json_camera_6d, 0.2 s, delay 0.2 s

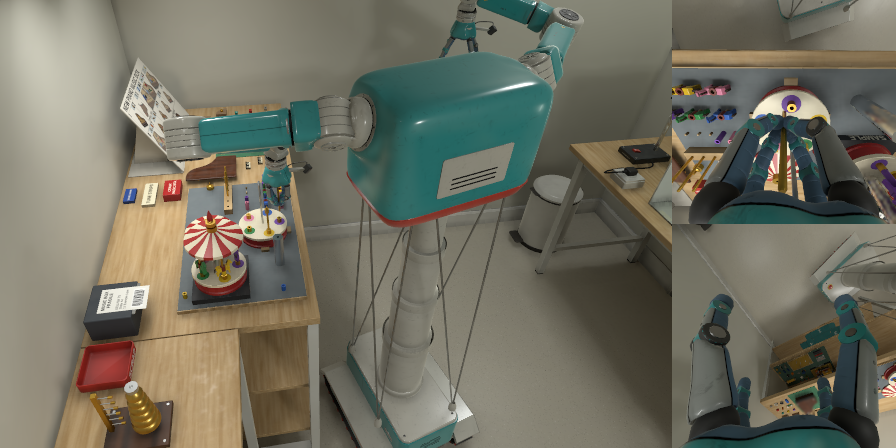R 405 -545 1615, -2 76 65, -91 26 -33, 126, tips 0 -73 123, 72 0 123, 0 72 123, -72 0 123. L -169 -68 1436, -2 76 65, 82 39 -42, 1, tips 0 7 123, 7 0 124, 0 -7 123, -7 0 124. Base. Camera 1010, 2 -76 -65
{"right": {"position": [0.405, -0.545, 1.615], "rotation": [0.422, 0.593, -0.686, -0.906, 0.262, -0.331], "gripper": 0.126, "thumb": [0.000, -0.073, 0.123], "index": [0.072, 0.000, 0.123], "middle": [0.000, 0.072, 0.123], "ring": [-0.072, 0.000, 0.123]}, "left": {"position": [-0.169, -0.068, 1.436], "rotation": [0.574, -0.526, 0.628, 0.818, 0.387, -0.424], "gripper": 0.001, "thumb": [0.000, 0.007, 0.123], "index": [0.007, 0.000, 0.124], "middle": [0.000, -0.007, 0.123], "ring": [-0.007, 0.000, 0.124]}, "base": [0.000, 0.000, 0.000]}

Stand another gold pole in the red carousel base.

{"right": {"position": [0.404, -0.545, 1.615], "rotation": [0.422, 0.593, -0.686, -0.907, 0.262, -0.331], "gripper": 0.126, "thumb": [0.000, -0.073, 0.123], "index": [0.072, 0.000, 0.123], "middle": [0.000, 0.072, 0.123], "ring": [-0.072, 0.000, 0.123]}, "left": {"position": [-0.171, -0.051, 1.435], "rotation": [0.575, -0.524, 0.628, 0.818, 0.385, -0.427], "gripper": 0.000, "thumb": [0.000, -0.001, 0.119], "index": [-0.007, 0.001, 0.116], "middle": [0.000, 0.005, 0.116], "ring": [0.007, 0.001, 0.116]}, "base": [0.000, 0.000, 0.000]}
